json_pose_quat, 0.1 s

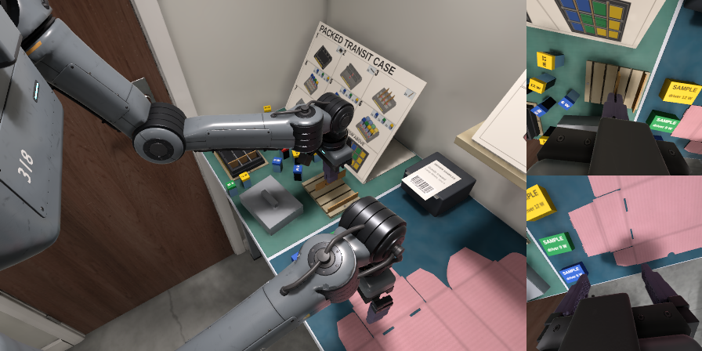R 414 -168 134, 0 0 -100, 0 -100 0, 94. L 531 133 74, 1 0 -100, 11 -99 0, 2. Base. Camera 239 -351 739, 15 64 -75, 92 -37 -13
{"right": {"position": [0.414, -0.168, 0.134], "rotation": [0.000, -1.000, 0.000, 0.000], "gripper": 0.094}, "left": {"position": [0.531, 0.133, 0.074], "rotation": [0.002, -0.998, -0.055, -0.004], "gripper": 0.002}, "base": [0.000, 0.000, 0.000]}

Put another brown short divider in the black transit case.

{"left": {"position": [0.517, 0.153, 0.088], "rotation": [0.002, -0.998, -0.055, -0.001], "gripper": 0.000}}
